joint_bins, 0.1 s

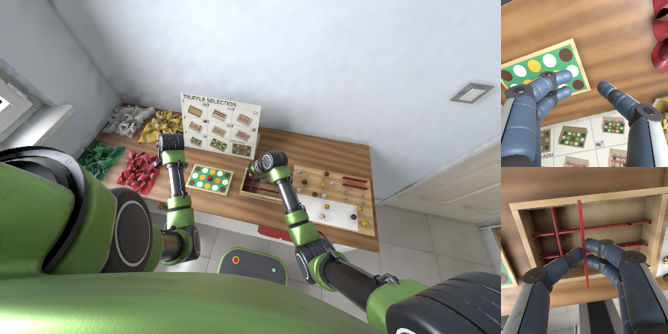R joints -31 11 89 26 -77 118, 495 61 892, 12 -10 -99, -1 -99 10, 0, tips 0 -8 145, 12 8 146, -12 7 146. L joints 25 1 108 -26 -78 -140, 452 450 942, 0 0 -100, 39 92 0, 32, tips 0 25 145, 12 -24 146, -12 -24 147. Torso joints 720. Base. Camera 98 17 1709, 48 11 -87, 23 -97 0

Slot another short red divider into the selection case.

128 128 126 128 130 127 0 128 128 128 128 128 128 128 128 128 128 128 128 128 128 128 64 128 128 128 128 128 128 128 128 128 128 128 128 128
